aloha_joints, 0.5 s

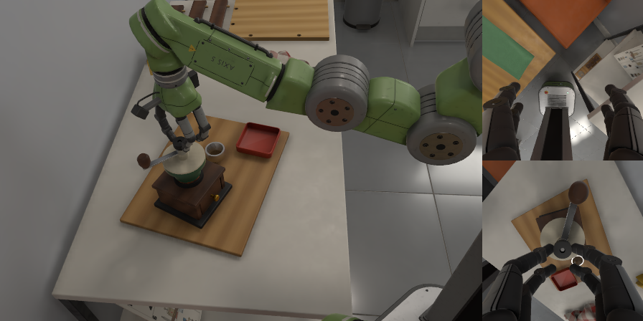R joints 51 18 74 23 115 154 145, 405 -594 206, 0 0 -100, 15 -99 0, 24, tips 18 -20 147, 18 21 147, -18 19 147, -18 -19 147. L joints -30 9 75 24 126 140 -113, 512 -57 147, 0 0 -100, 0 -100 0, 126, tips 18 74 147, 18 -74 147, -18 -74 147, -18 74 147. Torso joints 753. Base. Camera 644 -6 832, -35 -56 -76, -80 59 -7
[-0.531, 0.163, 1.314, 0.427, 2.201, 2.443, -1.980, 1.00, 0.018, 0.074, 0.147, 0.018, -0.074, 0.147, -0.018, -0.074, 0.147, -0.018, 0.074, 0.147, 0.884, 0.311, 1.296, 0.404, 2.000, 2.689, 2.534, 0.19, 0.018, -0.020, 0.147, 0.018, 0.021, 0.147, -0.018, 0.019, 0.147, -0.018, -0.019, 0.147, 0.753, 0.000, 0.000, 0.000]

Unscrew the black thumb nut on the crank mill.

[-0.531, 0.163, 1.313, 0.427, 2.201, 2.443, -1.980, 1.00, 0.018, 0.074, 0.147, 0.018, -0.074, 0.147, -0.018, -0.074, 0.147, -0.018, 0.074, 0.147, 0.884, 0.310, 1.293, 0.407, 2.001, 2.687, 2.536, 0.19, 0.018, -0.021, 0.147, 0.018, 0.020, 0.147, -0.018, 0.010, 0.147, -0.018, -0.010, 0.147, 0.753, 0.000, 0.000, 0.000]
